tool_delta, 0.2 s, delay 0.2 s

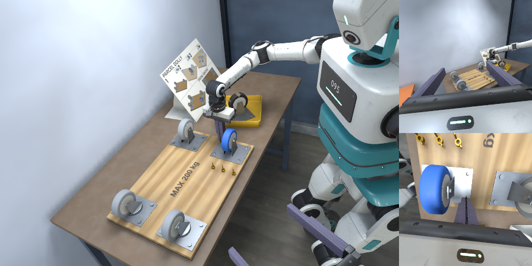R -28 866 982, 0 100 0, -84 0 54, 3. L 48 492 286, -54 7 84, 84 -3 55, 128. Base. Camera 919, -10 64 76, 99 15 0

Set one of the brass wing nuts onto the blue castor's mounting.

R500499501500500591497 L500500500 B500500500
